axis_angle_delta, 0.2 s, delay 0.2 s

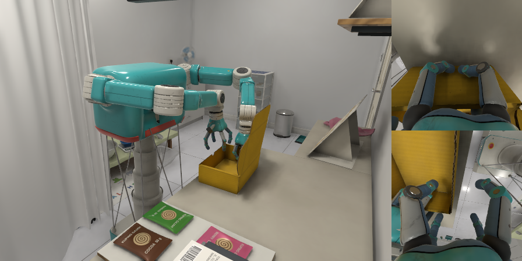R 390 67 887, 9 12 -99, -80 60 0, 89, tips 0 -51 123, 51 0 123, 0 51 123, -51 0 123. L 490 114 821, 2 -8 -100, 68 73 -4, 11, tips 0 13 118, 14 0 119, 0 -12 118, -12 0 118. Base. Camera 857 -856 1327, -51 79 -34, 84 55 2

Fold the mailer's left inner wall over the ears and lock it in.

right position: 0.2 -0.3 -1.6; rotation: 0.00 0.08 1.00 0.7; gripper: 8.8; index: 0.0 0.0 0.0; middle: 0.0 0.0 0.0; ring: 0.0 0.0 0.0
left position: 0.0 0.2 -0.3; rotation: 0.16 0.16 0.97 0.6; gripper: 0.0; thumb: 0.0 0.1 0.0; index: -0.5 0.0 -0.2; middle: 0.0 0.1 -0.1; ring: 0.3 0.0 -0.2
